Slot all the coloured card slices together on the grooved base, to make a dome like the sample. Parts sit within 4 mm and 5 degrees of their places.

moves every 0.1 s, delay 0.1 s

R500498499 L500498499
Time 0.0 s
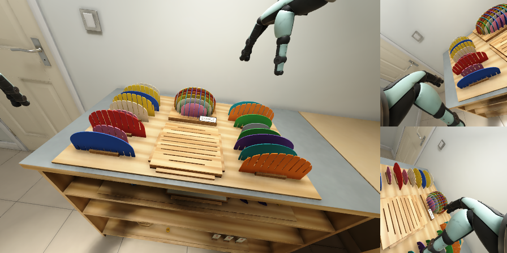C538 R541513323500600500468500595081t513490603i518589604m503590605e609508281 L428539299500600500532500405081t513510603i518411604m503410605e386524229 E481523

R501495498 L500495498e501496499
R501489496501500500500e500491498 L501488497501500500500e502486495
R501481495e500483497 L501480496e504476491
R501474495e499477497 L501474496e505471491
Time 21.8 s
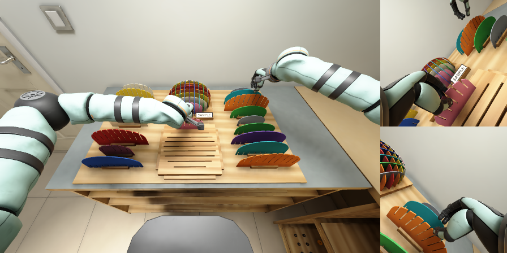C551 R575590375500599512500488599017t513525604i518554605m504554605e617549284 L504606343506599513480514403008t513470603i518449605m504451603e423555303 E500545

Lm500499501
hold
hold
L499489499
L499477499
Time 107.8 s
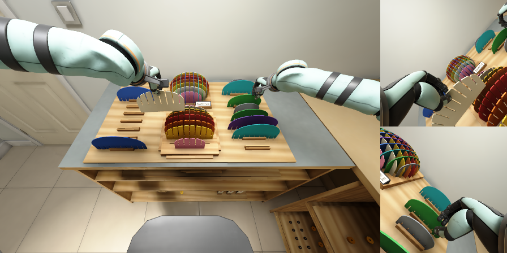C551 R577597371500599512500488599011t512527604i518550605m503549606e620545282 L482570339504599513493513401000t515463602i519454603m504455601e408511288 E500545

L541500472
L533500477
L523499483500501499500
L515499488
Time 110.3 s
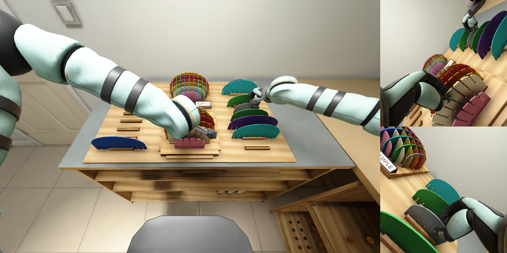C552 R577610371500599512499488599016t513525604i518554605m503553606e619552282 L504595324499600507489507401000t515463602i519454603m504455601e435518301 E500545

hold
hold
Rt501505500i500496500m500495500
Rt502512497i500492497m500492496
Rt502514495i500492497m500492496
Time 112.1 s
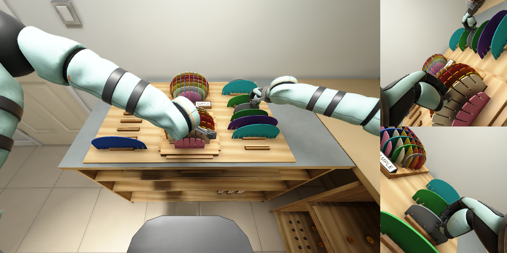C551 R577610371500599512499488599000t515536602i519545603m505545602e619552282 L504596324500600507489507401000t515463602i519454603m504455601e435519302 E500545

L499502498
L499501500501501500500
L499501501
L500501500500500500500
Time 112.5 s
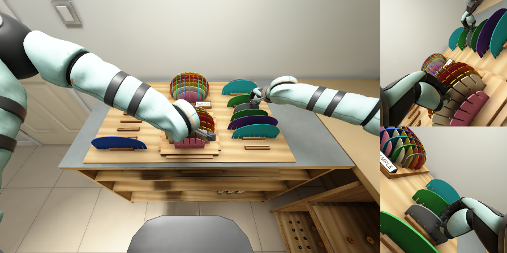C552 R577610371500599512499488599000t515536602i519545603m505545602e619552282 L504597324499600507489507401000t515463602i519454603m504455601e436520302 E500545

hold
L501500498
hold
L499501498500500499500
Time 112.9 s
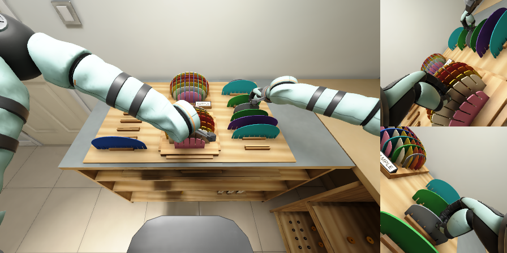C551 R577610371500599512499488599000t515536602i519545603m505545602e619552282 L505598324499600507488507401000t515463602i519454603m504455601e436521303 E500545

L497502499500500498500m500504498
L496503499500500497500
L495503499
L500500499499500501500
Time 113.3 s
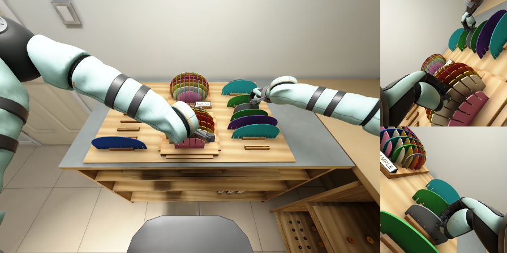C551 R577610371500599512499488599000t515536602i519545603m505545602e619552283 L505598325502600508488508401000t515463602i519454603m504455601e435522303 E500545

Li499507497
hold
hold
hold
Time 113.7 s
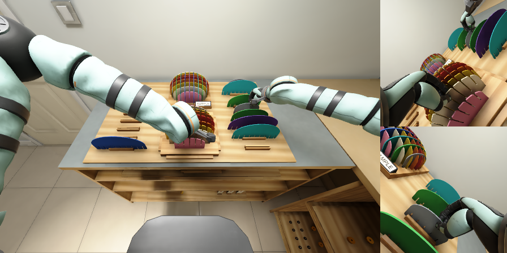C552 R577610371500599512499488599000t515536602i519545603m505545602e619552282 L505599324501600507488507401000t515463602i519453603m504454601e436522303 E500545

hold
L499495499
L500490499
L500488498
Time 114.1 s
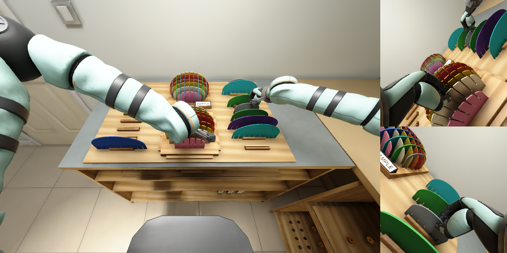C552 R577610371500599512499488599000t515536602i519545603m505545602e619552282 L505598324501600507488507401000t515463602i519453604m504454601e435521303 E500545

L499489498
L498495499
L497500499501499500500
L498502499
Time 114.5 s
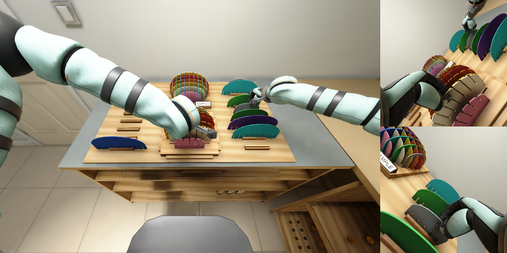C551 R577610371500599512499488599000t515536602i519545603m505545602e619552282 L505594324501600507488507401000t515463602i519453604m504454601e435519302 E500545

hold
hold
hold
hold
hold
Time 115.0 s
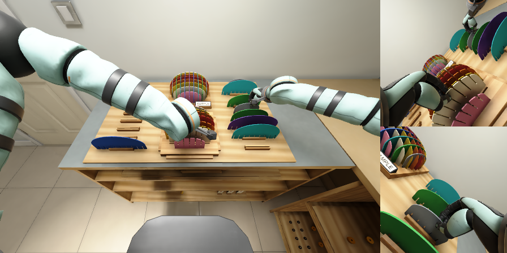C552 R577610371500599512499488599000t515536602i519545603m505545602e619552282 L505595324501600508489508401000t515463602i519453604m504454601e435519302 E500545

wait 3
L498500499500500501500
L498502498500501502500
L498503498500501502500
L498503498
L499502498
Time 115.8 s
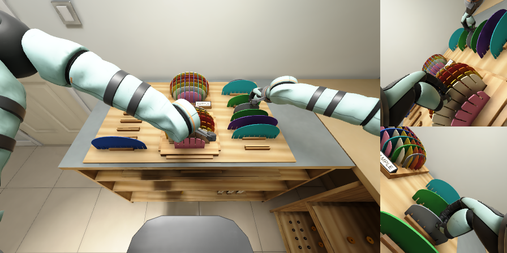C551 R577610371500599512499488599000t515536602i519545603m505545602e619552282 L504597324498600508488508401000t515463602i519453604m504454601e436520302 E500545

L499501500
L499500501
L500500500501500500500
L501501498
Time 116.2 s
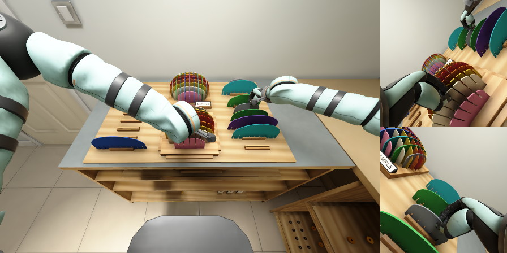C551 R577610371500599512499488599000t515536602i519545603m505545602e619552282 L504598324498600508488508401000t515463602i519453604m504454601e436520302 E500545

hold
L500500499
L498500499500500499500
L497501499500500498500
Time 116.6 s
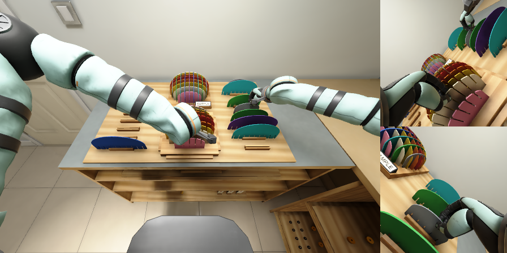C551 R577610371500599512499488599000t515536602i519545603m505545602e619552282 L505599324498600509488508401000t515463602i519453604m504454601e437521303 E500545

L496501499500500497500
L496500499
L498499499500500499500
L499499499
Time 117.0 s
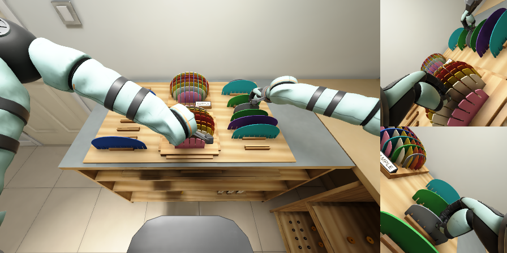C551 R577610371500599512499488599000t515536602i519545603m505545602e619552282 L504600324501600509488509401000t515463602i519453604m504454601e435522303 E500545

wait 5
L499499500
hold
hold
Lt500496498i500501500m500501500
Lt500506500i500501500m500501500
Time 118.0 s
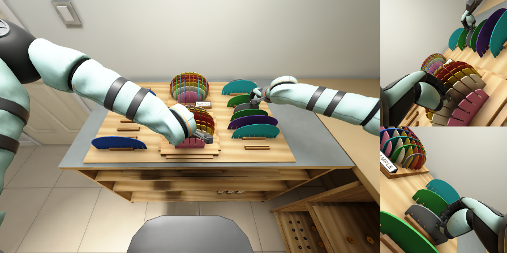C551 R577610371500599512499488599000t515536602i519545603m505545602e619552282 L504600324501600509488509401000t515463602i519453604m504455601e434523303 E500545

Lt501504499m500500499
Lt501504499i500501500
Lt500505499m500499500
Lt499505500m500499501
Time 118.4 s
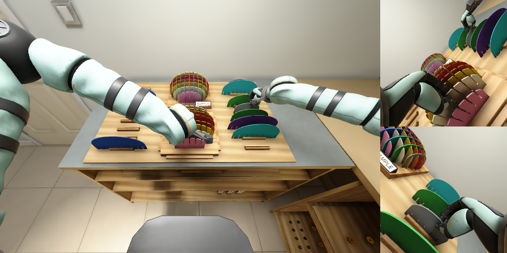C551 R577610371500599512499488599000t515536602i519545603m505545602e619552282 L504600324501600509488509401001t516469601i519454604m504456600e434523303 E500545

Lt499502501
Lt499499501
hold
Lt500498500
hold
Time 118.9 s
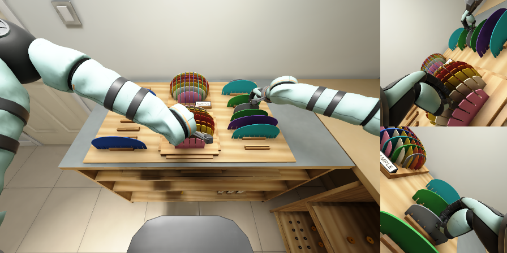C551 R577610371500599512499488599000t515536602i519545603m505545602e619552282 L504600324501600509488509401003t515470602i519454604m504455601e434523303 E500545

hold
R499489499 L499489499
R499478499 L497477499
R499466499 L489468498t499501501
R498457498 L477465496500499500500t499503502
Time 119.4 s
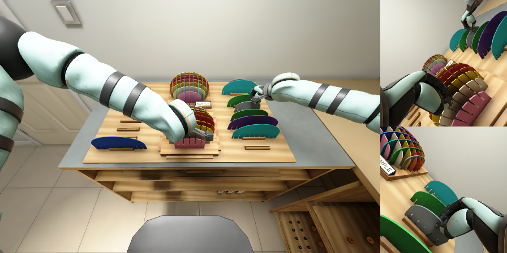C552 R577606371500599512499488599000t515536602i519545603m505545602e619550282 L503595324501600509488509401003t515470602i519454604m504455601e433519301 E500545

R496449497500497500500 L459477495501498500500t499504502
R493446496500492500500 L442494495501497500500t499504501
R486454492500483500500 L435503495500496500500t499503501
R478466488499475501500 L434505495500496500500
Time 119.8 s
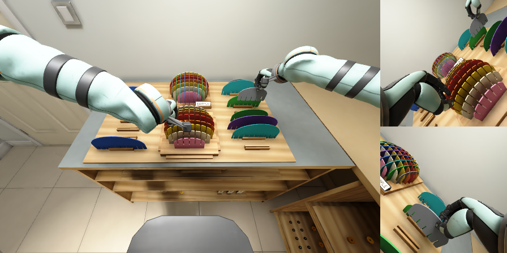C551 R576585370499599512494488599000t515536602i519546603m505544602e620541280 L487586323502599510491510401007t514473604i519454604m504455601e415514293 E500545

R474479486499472501500 L435505494501496501500e446510459
R473488485500472501500 L436505494501496501500e450511452
R474495485500472501500 L438505494501496501500e454513447
R474499485499471501500 L441504494501497501500e463511445
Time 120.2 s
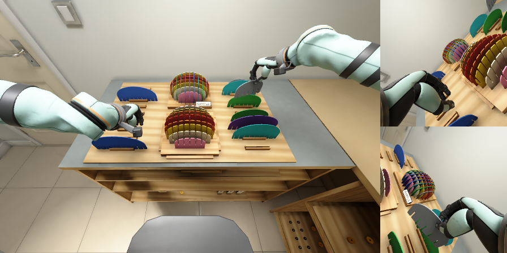C551 R566575365494599510456488589000t515536602i519546603m505544602e621538279 L459588321501599511496511401009t513476604i519454604m504455601e390519275 E500545

R474500486499471501500 L450503496501498500500
R474499486499472501500 L460503497500498500500
R475499486500472501500 L471501498
R475500486500472501500 L481500498
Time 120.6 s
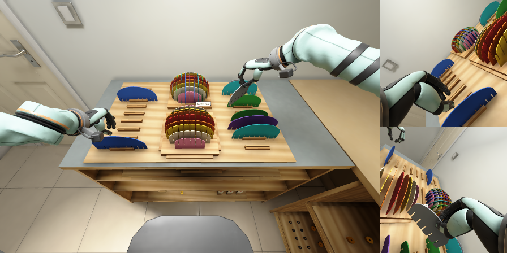C551 R554575359489599505423488562000t515536602i519546603m505544602e619542284 L437591320501599512500512401009t513476605i519454604m504455601e378523253 E500545

R474500485499472501500 L491500498
R472499484499471501500 L498499499
R470499483500471501500
R468499483500473501500
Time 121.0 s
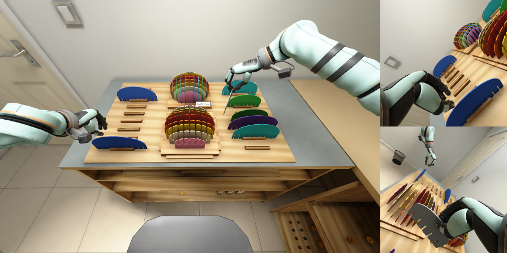C551 R544576353487599500405488529000t515536602i519546603m505544602e611547290 L431591320501599512500512401009t513476605i519454604m504455601e376524248 E500545

R470503483499479500500
R473506484499485500500
R483509489500492500500e489504507
R493510494
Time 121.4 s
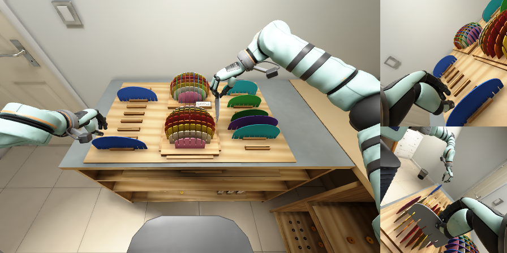C551 R529577345487599494401487491000t515536602i519546603m505544602e602550297 L431591319501599512500512401009t513476605i519454604m504455601e376524248 E500545

R499505497500500501500
hold
hold
R500499499
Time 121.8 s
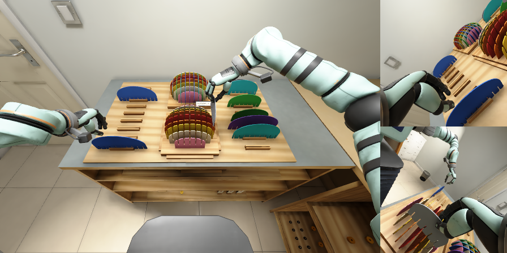C552 R527580344487599494402486489000t515536602i519546603m505544602e601551297 L431591319501599512500512401009t513476605i519454604m504455601e376524247 E500545

hold
hold
R501499499 L501498499
R502499500 L502498499
hold
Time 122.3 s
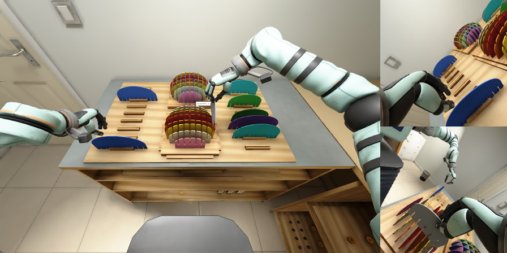C552 R527580344487599494402486489000t515536602i519546603m505544602e601551297 L431591319501599512500512401009t513476605i519454604m504455601e376524247 E500545

hold
hold
R500503499500499498500
R500508499500498496500
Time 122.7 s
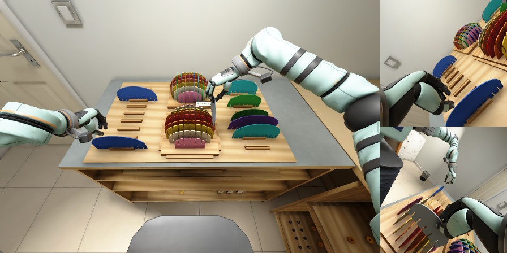C552 R527580344487599494402487489000t515536602i519546603m505544602e601551297 L432591319501599512500512401009t513476605i519454604m504455601e376524248 E500545

R500510499
R501509499
R501507499
R501503499
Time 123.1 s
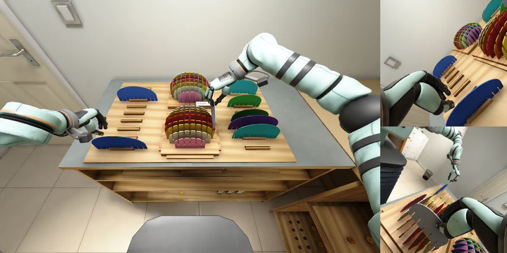C552 R527585344490599494401490487000t515536602i519546603m505544602e600552297 L432591319501599512500512401009t513476605i519454604m504455601e376524248 E500545

R501500499
hold
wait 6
R500501499
R499503499
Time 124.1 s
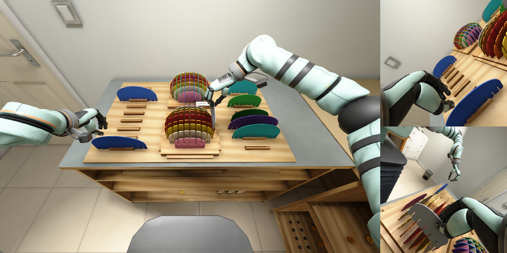C552 R527586344490599494401490487000t515536602i519546603m505544602e600553297 L432591319501599512500512401009t513476605i519454604m504455601e376524248 E500545

R500505498
R500508498
R500513499
R501517499
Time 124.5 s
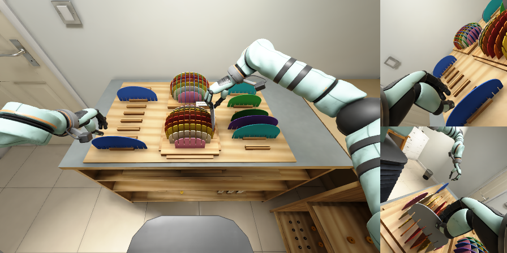C552 R527589344490599494401490487000t515536602i519546603m505544602e600555297 L432591319501599512500512401009t513476605i519454604m504455601e376524248 E500545

R501520499
R501520499
R500515499
R500508498
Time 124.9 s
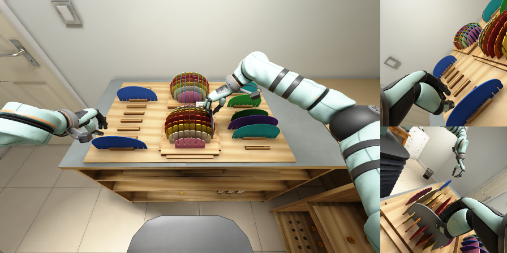C552 R527598344490599494401490487000t515536602i519546603m505544602e600560297 L432591319501599512500512401009t513476605i519454604m504455601e376524248 E500545

R501503498
hold
R500498499
hold
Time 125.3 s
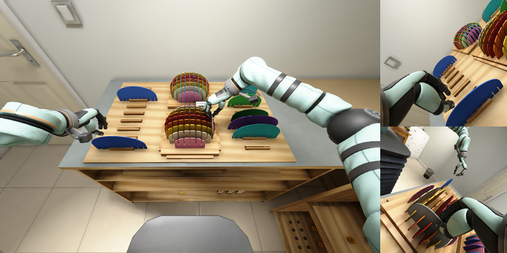C552 R527601344490599494401490487000t515536602i519546603m505544602e599562296 L432591319501599512500512401009t513476605i519454604m504455601e376524248 E500545

hold
hold
Rt498496500i500504500m500505500
Rt498494500m501504500
Rt498494500i499504500m501504500
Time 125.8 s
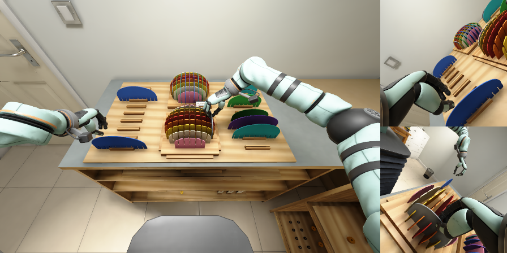C552 R527600344490599494401490487000t515535602i519546603m505545602e599561296 L432591319501599512500512401009t513476605i519454604m504455601e376524248 E500545

Rt499497500i500505500m501506501
Rt500501500i500504501m500506502
Rt500502501m499505503
Rt500500502i500498501m498500502
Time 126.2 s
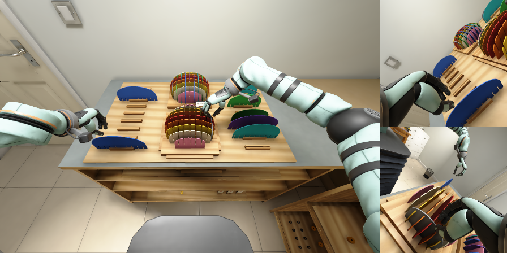C552 R527600344490599494401490487010t513530602i518552603m506552602e599561297 L432591319501599512500512401009t513476605i519454604m504455601e376524248 E500545

Ri500497500m498497501
Ri500496500m498496501
Ri500496500m499496500
Ri500498500m500496500
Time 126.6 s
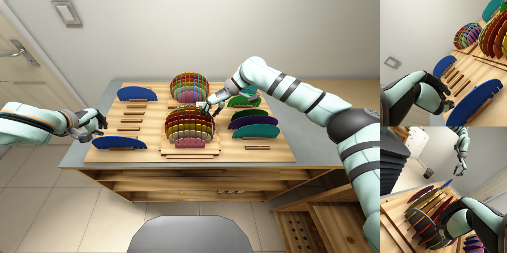C551 R527600344490599494401490487009t513530603i518550604m504552604e599561297 L432591319501599512500512401009t513476605i519454604m504455601e376524248 E500545

Ri500501501m501498500
Ri501505502m501501500
Ri501507502m502504500
Ri500504500
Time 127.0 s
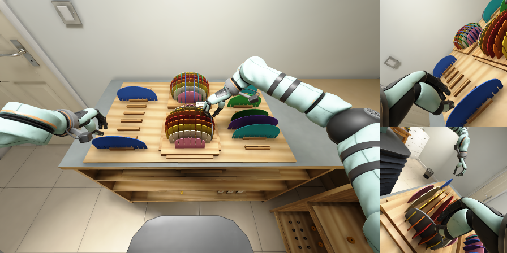C551 R527600344490599494401490487006t513530604i518549605m504548604e599561297 L432591320501599512500512401009t513476605i519454604m504455601e376524248 E500545

Ri500504500m501504500
Ri500504500m500505500
Ri500502499m498505500
Ri500498499m498502501
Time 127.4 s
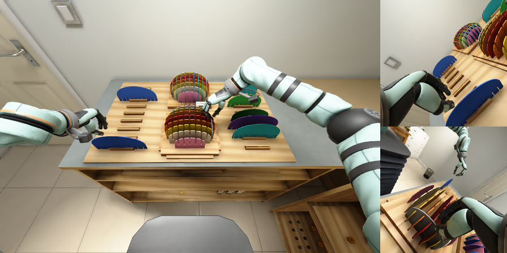C552 R527600344490599494401490487011t513530604i518555605m506552604e599561297 L432591319501599512500512401009t513476605i519454604m504455601e376524248 E500545

R501497499i500495499m498499502
R501489499m499496501
R501480499i500496500
R506470500500506500500i500498501
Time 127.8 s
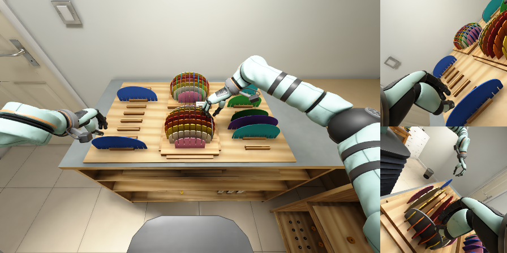C552 R527599344490599494401490487009t513530604i518551604m503552605e600561297 L432591319501599512500512401009t513476605i519454604m504455601e376524248 E500545

R513465502500515500500t499499500i500501501m501500500e517477493
R523474504500522500500t499498500m500501500
R531487506501527500500
R533496507501530500500
